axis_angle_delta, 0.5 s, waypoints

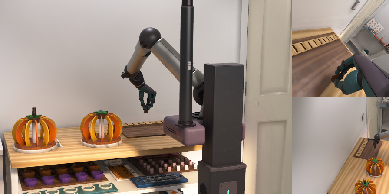R 569 94 160, 0 0 -100, 34 -94 0, 9, tips 15 33 124, 24 57 125, 6 57 125, -10 42 56, -22 41 51. Base. Camera -1805 968 637, 93 -34 -17, -34 -94 0

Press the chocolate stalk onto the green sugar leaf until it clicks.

position: -4.9 20.6 6.9; rotation: 0.65 0.76 0.04 0.3; gripper: 0.0; thumb: 0.1 1.1 -0.3; index: -0.1 -0.5 -0.2; middle: 0.1 -0.5 -0.2; ring: 0.0 0.0 0.0; little: 0.1 -0.1 0.1
base: 0.0 0.0 0.0
